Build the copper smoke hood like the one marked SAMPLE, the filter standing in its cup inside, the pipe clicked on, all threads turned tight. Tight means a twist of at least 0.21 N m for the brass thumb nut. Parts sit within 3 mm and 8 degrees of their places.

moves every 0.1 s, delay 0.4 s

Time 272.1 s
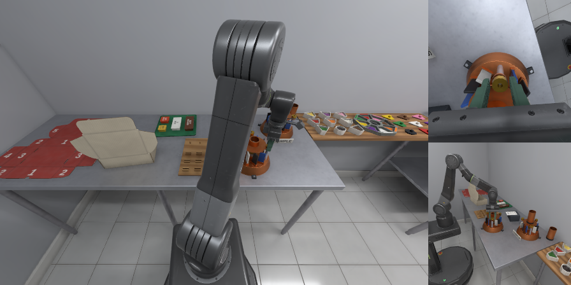C542 R562628383500600500477500403034e512517325 E494542

R499500500500442500500
R499499500500441500500
R499499499500441500500
R499499499500442500500
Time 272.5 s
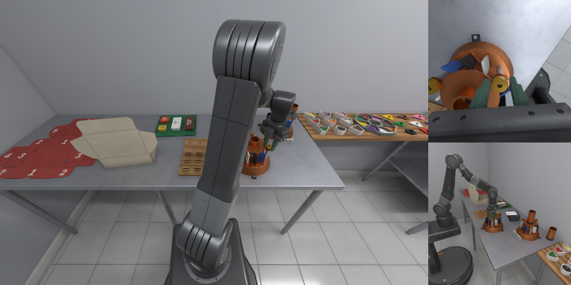C542 R562628383500600500561500421034e512517325 E494542

R499499499500442500500
R499499499500441500500
R499499499500441499500
R499499500500442499500
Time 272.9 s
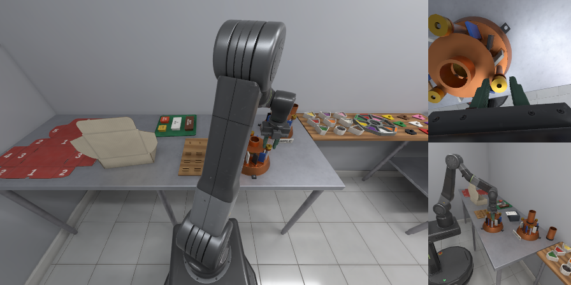C542 R562628383500600500600500497034e512517325 E494542

R499499500500442500500
R500499499500441500500
R500499499500441500500
R499499499500443500500
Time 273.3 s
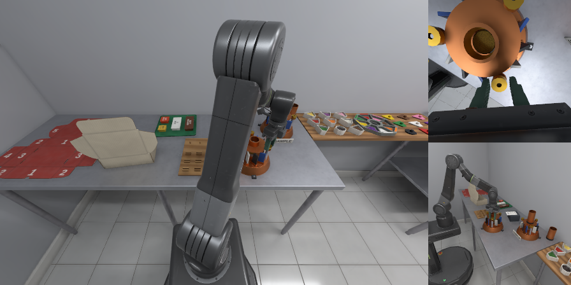C542 R562628383500600500565500576034e512517325 E494542

R499499499500449500500
R499499499500459500490
R499499499500476500500
hold
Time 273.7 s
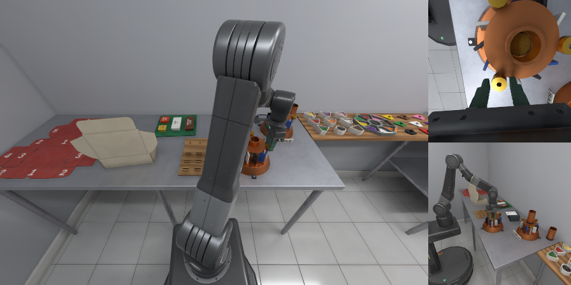C542 R562628383500600500472500596034e512517325 E494542

hold
hold
hold
R499500500500503500500
